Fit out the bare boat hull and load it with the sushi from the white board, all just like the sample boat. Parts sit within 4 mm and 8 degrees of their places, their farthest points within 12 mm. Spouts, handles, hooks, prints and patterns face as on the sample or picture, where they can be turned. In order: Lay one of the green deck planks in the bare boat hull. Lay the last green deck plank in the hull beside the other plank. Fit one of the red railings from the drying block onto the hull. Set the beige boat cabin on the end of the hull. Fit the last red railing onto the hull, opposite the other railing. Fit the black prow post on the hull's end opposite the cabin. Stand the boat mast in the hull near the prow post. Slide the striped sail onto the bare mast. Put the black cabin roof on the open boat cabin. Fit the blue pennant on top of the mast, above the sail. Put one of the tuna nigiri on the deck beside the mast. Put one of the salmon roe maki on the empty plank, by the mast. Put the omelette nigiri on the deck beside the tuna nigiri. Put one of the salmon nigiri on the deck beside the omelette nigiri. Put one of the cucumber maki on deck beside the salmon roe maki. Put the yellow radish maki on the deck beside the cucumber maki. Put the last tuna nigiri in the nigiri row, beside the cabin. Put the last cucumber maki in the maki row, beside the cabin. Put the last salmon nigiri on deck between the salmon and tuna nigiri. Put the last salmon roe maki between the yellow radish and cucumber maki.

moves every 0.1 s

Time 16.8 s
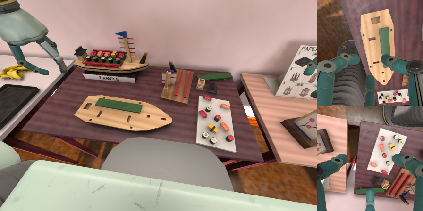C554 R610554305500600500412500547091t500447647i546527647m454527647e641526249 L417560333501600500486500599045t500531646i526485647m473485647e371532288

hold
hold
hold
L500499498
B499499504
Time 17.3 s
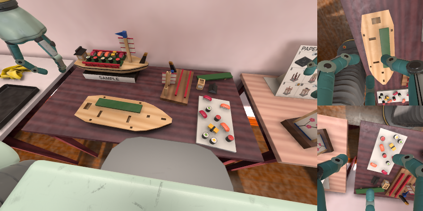C554 R610554305500600500412500547091t500447647i546527647m454527647e641526249 L417560332501600500485500599045t500531646i526485647m473485647e371531288

B498497512
B497494521
B496491530
B494488538
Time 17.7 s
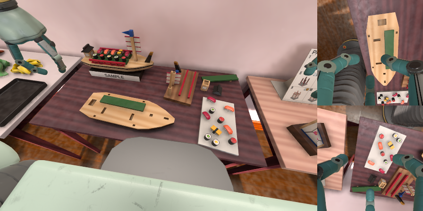C554 R610554304500600500412500547091t500447647i546527647m454527647e641526249 L417560332501600500485501599045t500531646i526485647m473485647e371531288

B493486546
B492484553
B492482560
B491481567
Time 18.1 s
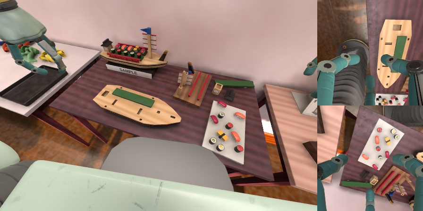C554 R610554304500600500412500547091t500447647i546527647m454527647e641526247 L417560332501600500485500599045t500531646i526485647m473485647e372531292

B490479572
B490477577
B489475581
B489475585
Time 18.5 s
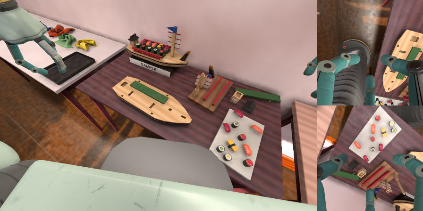C554 R610554305500600500412500547091t500447647i546527647m454527647e641526246 L417560332501600500485500599045t500531646i526485647m473485647e372531293

B488474587
B489474588
B488474588
B488474588
